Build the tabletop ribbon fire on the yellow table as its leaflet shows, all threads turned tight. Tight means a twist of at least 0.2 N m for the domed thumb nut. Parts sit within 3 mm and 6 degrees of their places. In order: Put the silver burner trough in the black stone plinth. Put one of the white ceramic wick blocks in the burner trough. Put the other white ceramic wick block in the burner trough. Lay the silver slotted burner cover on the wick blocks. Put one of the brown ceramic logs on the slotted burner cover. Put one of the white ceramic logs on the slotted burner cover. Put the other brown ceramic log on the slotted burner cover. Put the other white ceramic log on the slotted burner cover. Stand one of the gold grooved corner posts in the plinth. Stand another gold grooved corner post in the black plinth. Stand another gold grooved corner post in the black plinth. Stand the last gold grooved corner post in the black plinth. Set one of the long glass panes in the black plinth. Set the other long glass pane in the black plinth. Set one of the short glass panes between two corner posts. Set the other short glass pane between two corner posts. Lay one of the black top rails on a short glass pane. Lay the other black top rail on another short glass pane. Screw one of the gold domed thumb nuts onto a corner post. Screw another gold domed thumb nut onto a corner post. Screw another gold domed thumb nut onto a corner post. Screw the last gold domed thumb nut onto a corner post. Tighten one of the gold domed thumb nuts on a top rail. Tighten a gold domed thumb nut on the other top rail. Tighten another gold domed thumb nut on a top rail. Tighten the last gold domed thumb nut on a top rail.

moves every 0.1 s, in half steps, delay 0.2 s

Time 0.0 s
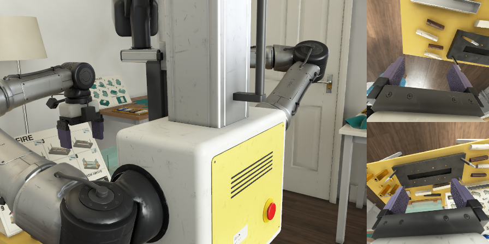C513 R511561528500600500438500422094e590517509 L424566476500600500562500578094e385531405

hold
R500496500 L500496500
R500488500e500488500 L500488500e500488500
R500478500e500476500 L500478500e500476500
R500468500e500466500 L500468500e500466500
R500460500e500462500 L500460500e500462500
R500450500e499456498 L500448500e502454499
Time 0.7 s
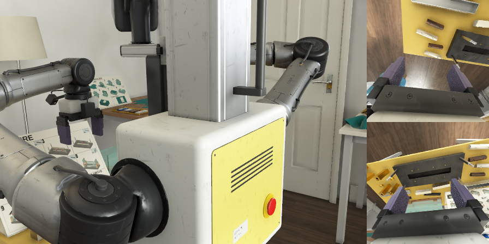C513 R511556528500600500438500422094e590513509 L424560476500600500562500578094e385527405

R500450500e499456498 L500450500e503454501
R500456500e500458500 L500458500e500458500
R500458500e500458500 L500458500e500458500
R500460500e500458500 L500460500e500460500
R500460500e500458500 L500460500e500460500
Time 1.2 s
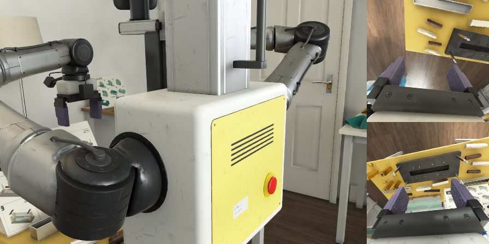C513 R511543528500600500438500422094e590501508 L424547476500600500562500578094e385515405

R500458500e500458500 L500460500e500460500
R500460500e500460500 L500460500e500460500
R500460500e500460500 L500460500e500460500
R500462500e501460502 L500460500e500460500
R500458500e500458500 L500458500e500458500
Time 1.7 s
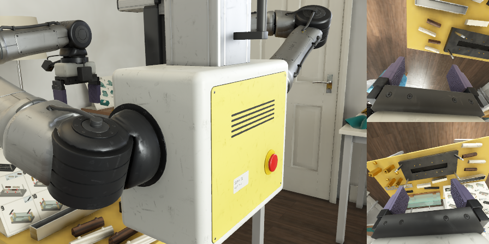C513 R511532528500600500438500422094e590490508 L424537476500600500562500578094e385504405

R500458500e500458500 L500458500e500458500
R500460500e500458500 L500460500e500458500
R500460500e500460500 L500460500e500458500
R500460500e500460500 L500460500e500460500
R500460500e500460500 L500460500e500462500
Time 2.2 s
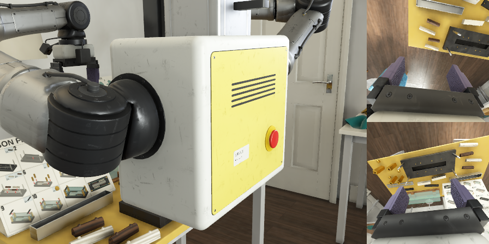C513 R511521528500600500438500422094e590478508 L424525476500600500562500578094e385493405

R500460500e500460500 L500460500e500460500
R500466500e501462502 L500466500e500462500
R500474500e502466504 L500474500e498466501
R500484500e502478504 L500484500e498480501
hold
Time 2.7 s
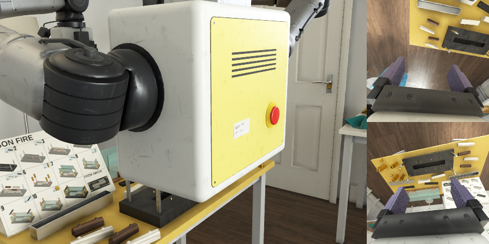C513 R511512528500600500438500422094e590468509 L424516476500600500562500578094e385482405

hold
R503526501500494500466
R505554502500488500500
R509584501500482500500
R510604502500478500500
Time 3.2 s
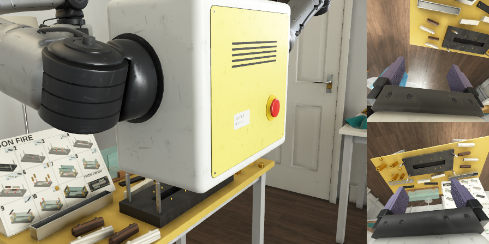C513 R511517528500600500441500419094e591471511 L424516476500600500562500578094e385482405

R508616503500474500500
R503620501500472500500 L500500500
R490620498500468500500
R476614495500466500500
R461598495500466500500
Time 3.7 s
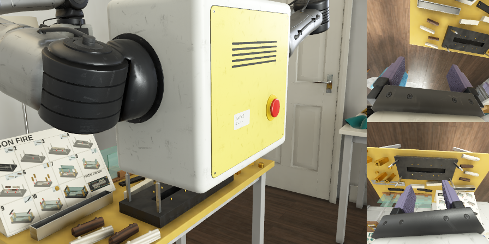C513 R511552528500600500467500406060e591486519 L424516476500600500562500578094e385482405

R451578492500468500500
R444566491500470500500e455688537
R432558488500470500500e433684526
R418550485502468499500e413654521
R402540483502466499500e390626518
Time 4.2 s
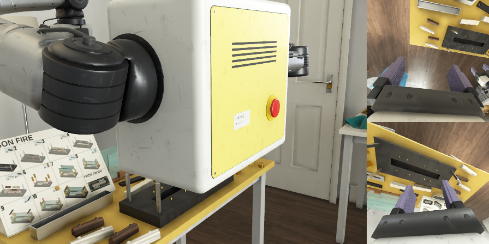C513 R498570526500600499493499400060e580528530 L424516476500600500562500578094e385482405

R389532479500466500500e375592518
R381526476501464502500e371554520
R380522477501464502500e373524519
R380520479500464500500e375512514
R380520479500466500500e378502508
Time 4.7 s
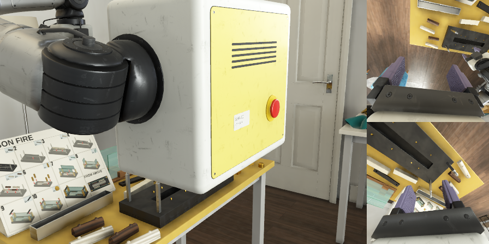C513 R465579520500600500529500404060e547549535 L424516476500600500562500578094e385482405

R380522479501466502500e381504496
R380522479501466502500
R380522477498464501500
R380522477498464501500
R383526480499466503500
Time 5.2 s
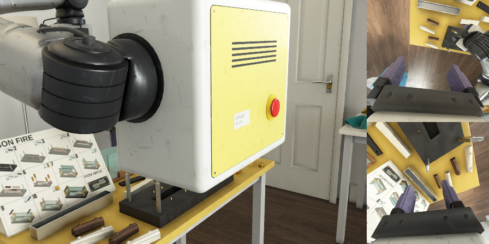C513 R432585515501600500559499419060e514552533 L424516476500600500562500578094e385481405

R385532479499468503500
R395552482501470502500
R411576484501474502500
R440598491498482501500
R468610496498492501500
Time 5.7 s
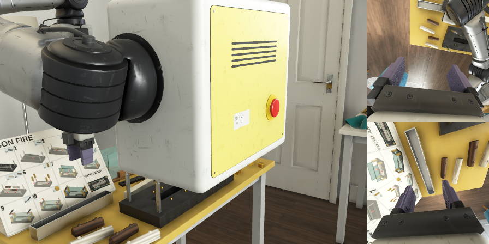C513 R406596510501600501578500437060e487553521 L424516476500600500562500578094e385481405

R489602500499498503500
R500582500499500503500
R503552503
R503522501
hold
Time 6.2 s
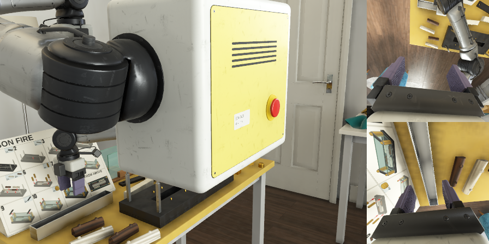C513 R402619509500600500581500441060e482561513 L424516476500600500562500578094e385481405

hold
hold
R501524502
R502548504
R503564501
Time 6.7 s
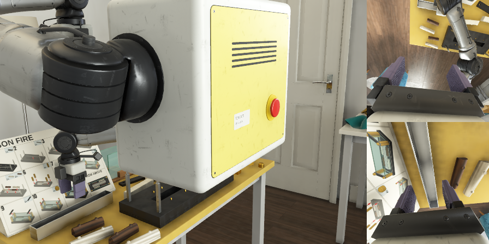C513 R402623510500600500581500441060e482562512 L424516476500600500562500578094e385482405

R502562499
R500544500
R500522500
R500508500
hold
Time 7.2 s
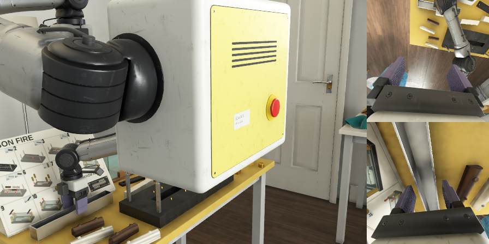C513 R402634510500600500581500441060e481566507 L424516476500600500562500578094e385481405

hold
R500500500500502500460
R501500502500502500460
R501500502500500500460
hold
hold
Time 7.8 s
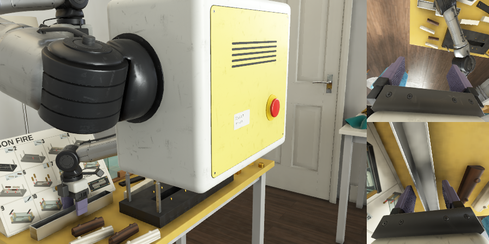C513 R402634510500600500580500440060e481566507 L424516476500600500562500578094e385482405

R500500500500500500460
R500500500500500500460
hold
hold
hold
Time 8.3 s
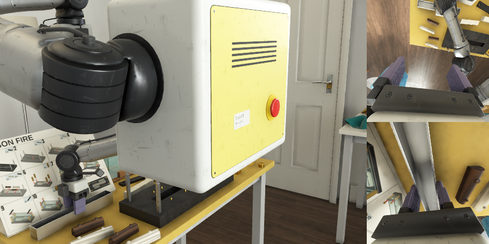C513 R402634510500600500580500440038e481566507 L424516476500600500562500578094e385482405

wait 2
R500472500
R503440501
R510408509
R523390514
R540382518500500500500
R556386524
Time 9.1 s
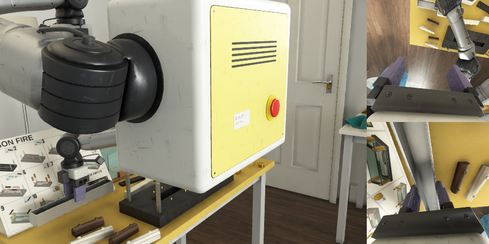C513 R406614512500600500580500440038e486561515 L424516476500600500562500578094e385482405

R574398532
R586410540
R597426544500502500500
R605438547
R612452548
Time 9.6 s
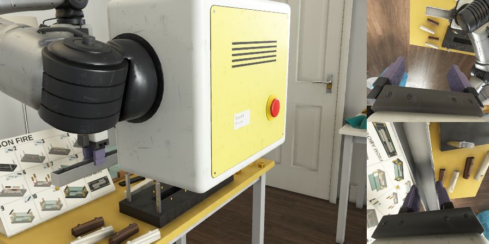C513 R428590521499600500580501440038e506553530 L424516476500600500562500578094e385482405

R614460549499502498500
R617470550
R618480552e623460520
R618494554e624456511
R618510552
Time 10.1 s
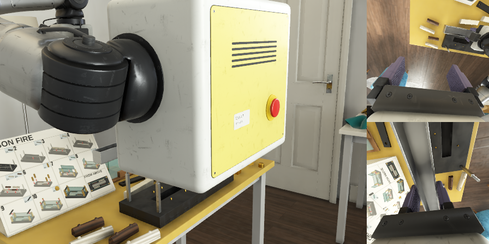C513 R456582533499600500579501439038e537545538 L424516476500600500562500578094e385482405

R612534548500502500500
R601556544
R583580537
R564600529
R543612519
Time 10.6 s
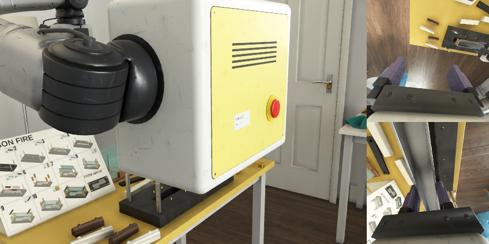C513 R484594545499600500579500438038e565537535 L424516476500600500562500578094e385482405

R528610510
R513592505
R505568502
R501536502500502500500
hold
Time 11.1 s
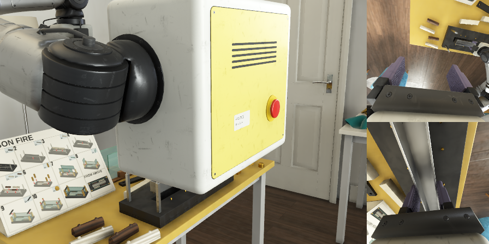C513 R491621548500600500579500438038e566544532 L424516476500600500562500578094e385482405

hold
R498496501
hold
hold
hold
R498498501
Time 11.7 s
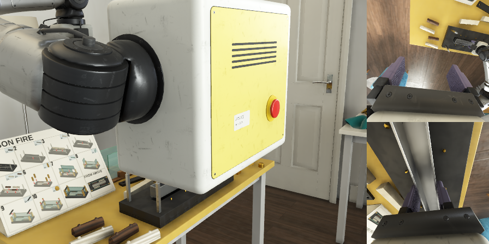C513 R491622548500600500578500438038e565545532 L424516476500600500562500578094e385482405

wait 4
R501504502
R501508502
R500510500
R500508500
R501508502
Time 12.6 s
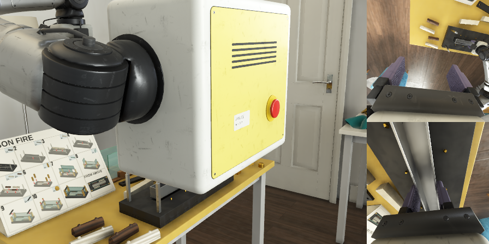C513 R491624548500600500578500438038e565546532 L424516476500600500562500578094e385482405

R501510502
R500510500
R500510500
R500508500
R500510500
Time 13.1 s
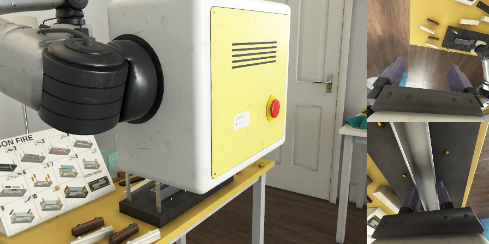C513 R491627548500600500578500438038e564547532 L424516476500600500562500578094e385482405

R500510500
R500510500
R500508500
R498508501
R498506501
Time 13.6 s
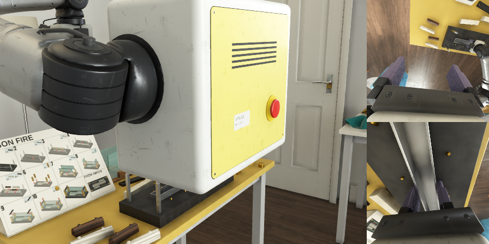C513 R491630548500600500578500438038e563549531 L424516476500600500562500578094e385482405

hold
hold
R500498500
hold
R500500500499500498514
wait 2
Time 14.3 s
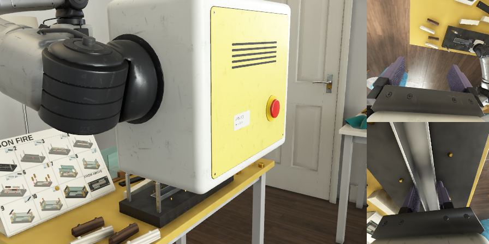C513 R491631548500600500578500438038e563550531 L424516476500600500562500578094e385482405

hold
hold
hold
hold
hold
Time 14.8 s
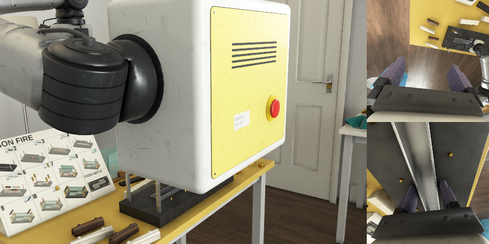C513 R491631548500600500578499438052e563550531 L424516476500600500562500578094e385482405

hold
hold
R502502499
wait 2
R494478502500498500500
R480458504
R450450510501496502500
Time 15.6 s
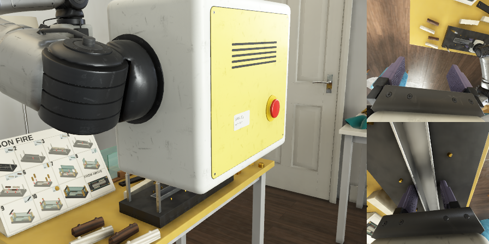C513 R491630548500600500579499438052e563549531 L424516476500600500562500578094e385482405

R420454512500494500500
R398468515500494500500e417518513
R389482519500492500500e402524509
R390492518502492499500
R398500515502492499500
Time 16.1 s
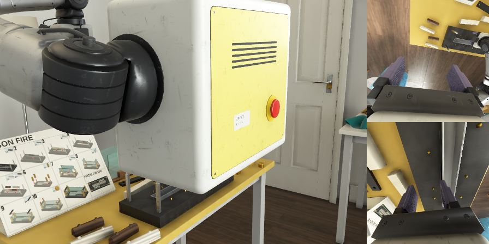C513 R466619553500600500582500443052e546552534 L424516476500600500562500578094e385482405

R417504513
R439504510501496502500
R470502506
hold
hold
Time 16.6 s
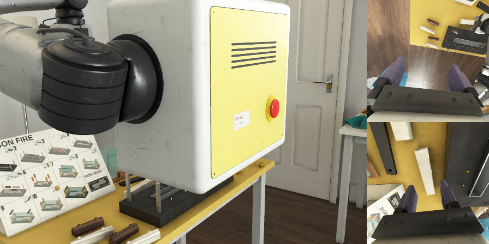C513 R450620555500600500584500446052e527556533 L424516476500600500562500578094e385482405

hold
R506522508
R511546515
R515564515499500498500
R513564514499500498460
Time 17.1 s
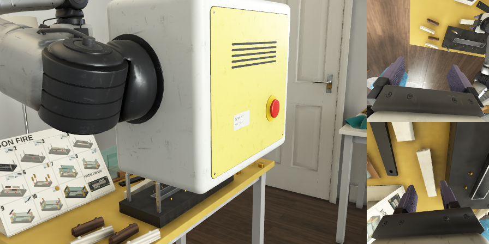C513 R451627557500600500584500446052e526558532 L424516476500600500562500578094e385482405

R506546508500500500460
R502522504501500502460
R501508502500500500460
R500502500500500500461
hold
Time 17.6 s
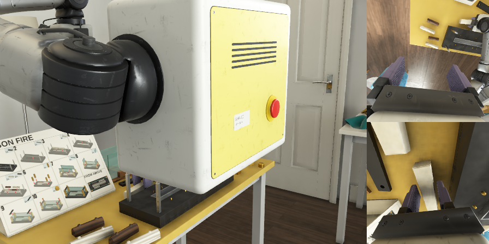C513 R453635559500600500584500446031e524562530 L424516476500600500562500578094e385482405

hold
hold
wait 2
R502476499
R507450495
R524426485500502500500
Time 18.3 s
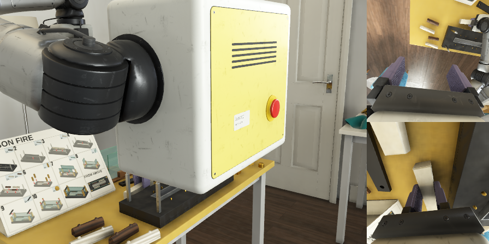C513 R453632558500600500584500446029e525561530 L424516476500600500562500578094e385482405

R544420471500504500500
R569438453499508498500
R589464438497508499500e600464510
R595488432498508501500
R590502436500508500500
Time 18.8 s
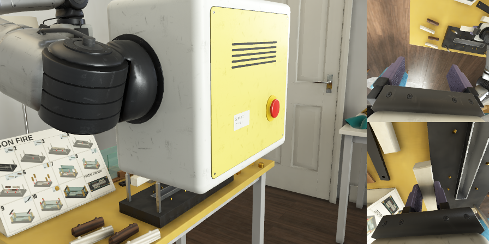C513 R469616547500600501581500442029e545552534 L424516476500600500562500578094e385482405

R570516449499508498500
R546522465
R523516482498502501500
hold
hold
